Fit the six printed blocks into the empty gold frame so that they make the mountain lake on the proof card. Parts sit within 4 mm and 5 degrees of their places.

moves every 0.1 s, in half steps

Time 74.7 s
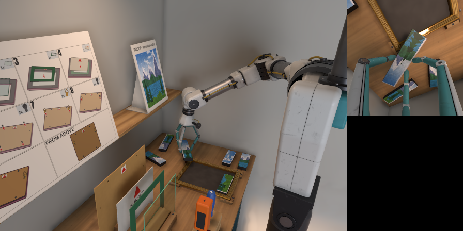C524 R519681544494600500401494487046t500464699i520517698m479516698e603565524

R539498336498416498500e548492502
R539498336496416499500e535494500
R539498336496416499500e527496500
R540498338496418501500e522500499
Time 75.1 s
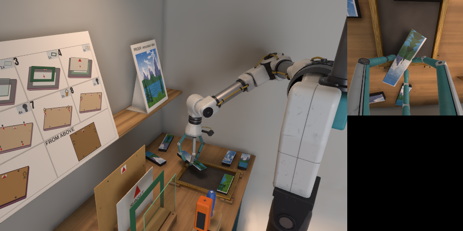C524 R525681517495600497418494443046t500464699i520516698m480516698e609564524

R540500338496418501500
R536504357497428503500
R528514385498442500500
R518518424498462500500i495490498m505491498
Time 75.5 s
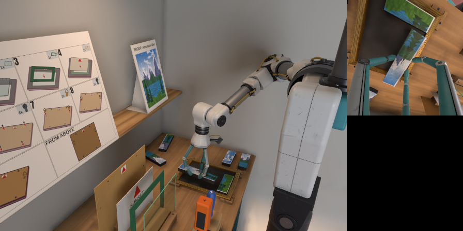C524 R531682493496600494449493414046t500464699i520516698m480516698e610566524

R509512459
R504504483
hold
hold
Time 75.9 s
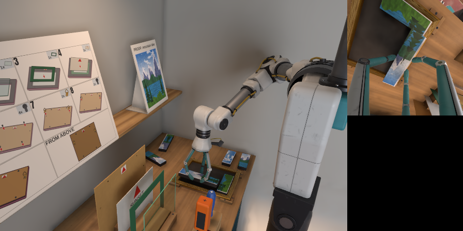C524 R533684488497600493457492410046t500463699i520516698m480516698e609567523

Ri493492498m506493498
hold
hold
R500498498
R498498498
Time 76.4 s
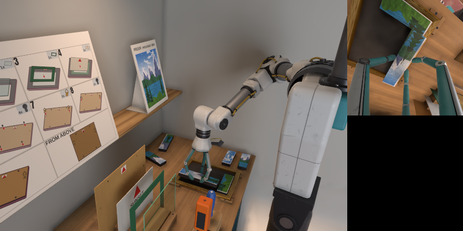C524 R533684488497600493456492410045t500464699i520516698m480516698e609567523

hold
R500498498
hold
hold
R503508497504498499500
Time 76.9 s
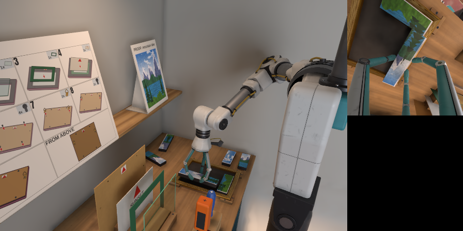C524 R532684488497600493456492410045t500464699i520516698m480516698e609567523

R503516495507498496500
R503524495507498496500i494490497m505492498
R501522496
R499520496
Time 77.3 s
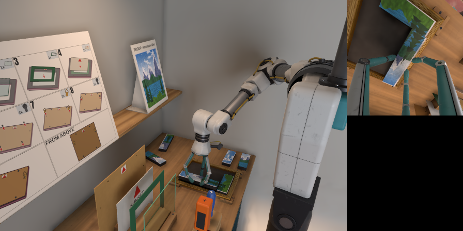C524 R533688488499600496457496410045t500464699i519516698m480516698e606569523

R499516496
R497512495
R495506495
R495502495
